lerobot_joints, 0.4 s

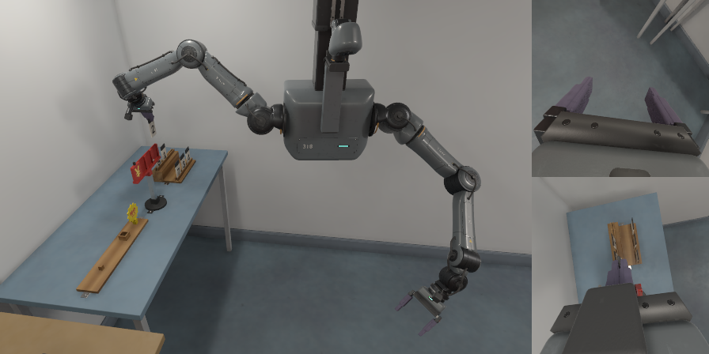R joints 16 139 -93 77 -69 37 -141, -197 -763 1139, -56 7 -83, 12 99 0, 3. L joints 31 51 -66 70 -33 19 -138, 477 281 640, 28 -65 -71, -81 -56 19, 94. Torso joints 380. Base. Camera 1242 -191 1718, -85 -3 -53, -3 100 -2
{"right_j1.pos": 16.2, "right_j2.pos": 139.1, "right_j3.pos": -93.2, "right_j4.pos": 77.3, "right_j5.pos": -69.1, "right_j6.pos": 37.2, "right_j7.pos": -141.2, "right_grip.pos": 3, "left_j1.pos": 31.0, "left_j2.pos": 51.0, "left_j3.pos": -66.1, "left_j4.pos": 69.8, "left_j5.pos": -33.4, "left_j6.pos": 18.9, "left_j7.pos": -137.9, "left_grip.pos": 100, "t1.pos": 379.7, "forward.pos": 0.0, "left.pos": 0.0, "turn_left.pos": 0.0}

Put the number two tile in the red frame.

{"right_j1.pos": 3.3, "right_j2.pos": 141.1, "right_j3.pos": -81.4, "right_j4.pos": 80.8, "right_j5.pos": -70.1, "right_j6.pos": 45.5, "right_j7.pos": -134.1, "right_grip.pos": 0, "left_j1.pos": 31.0, "left_j2.pos": 51.1, "left_j3.pos": -66.0, "left_j4.pos": 69.9, "left_j5.pos": -33.4, "left_j6.pos": 18.8, "left_j7.pos": -137.9, "left_grip.pos": 100, "t1.pos": 379.0, "forward.pos": 0.0, "left.pos": 0.0, "turn_left.pos": 0.0}
